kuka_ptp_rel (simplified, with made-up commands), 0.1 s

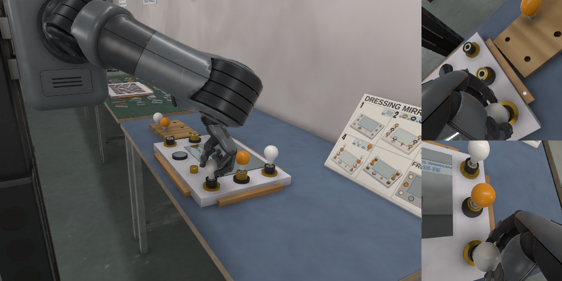R joints 48 59 -79 131 49 -90 125, 396 -121 100, -36 21 -91, 67 -62 -40, 33, tips 5 19 122, 26 71 125, 6 65 124, -14 43 56. L joints 58 53 -67 82 89 -84 -140, 600 257 104, 42 -5 -91, 91 9 41, 37, tips 29 -19 123, 26 -73 124, 6 -72 125, -14 -43 56. Torso joints 739. Base. Camera 19 -869 507, 41 84 -36, 90 -44 1

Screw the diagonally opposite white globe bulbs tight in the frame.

R: GRIP(41.4)
R: SET_thumb({thumb_x 1.9, thumb_y -4.0, thumb_z 0.4})
R: SET_index({index_x 1.1, index_y 4.2, index_z -0.1})
R: SET_middle({middle_x 0.0, middle_y 5.7, middle_z 0.2})
R: SET_ring({ring_x -0.1, ring_y -1.0, ring_z 2.1})
L: PTP_REL {A1 -0.03, A2 0.03, A3 0.03, A4 0.16, A5 -0.03, A6 -0.01, A7 0.12}
L: GRIP(46.7)
L: SET_thumb({thumb_x -2.0, thumb_y 3.6, thumb_z 1.0})
L: SET_index({index_x 1.1, index_y -3.5, index_z 0.9})
L: SET_middle({middle_x 0.0, middle_y -4.4, middle_z 0.0})
L: SET_ring({ring_x -0.1, ring_y 1.0, ring_z 2.1})
